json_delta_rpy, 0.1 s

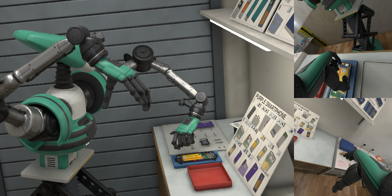R 415 -413 1301, 0 0 -100, 100 0 0, 96, tips 15 -12 123, 21 106 124, 4 106 125, -13 107 122, -28 104 102. L 427 250 901, -3 -4 -100, 55 84 -5, 26, tips 16 -19 107, 16 -76 107, 6 -44 74, -9 -40 65, -22 -39 59. Base. Camera 797 -1554 1650, -26 93 -27, 96 25 -9

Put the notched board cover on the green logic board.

{"left": {"position": {"x": 1.7, "y": 5.5, "z": -0.4}, "rotation": {"roll": -0.2, "pitch": 0.1, "yaw": 4.1}}}
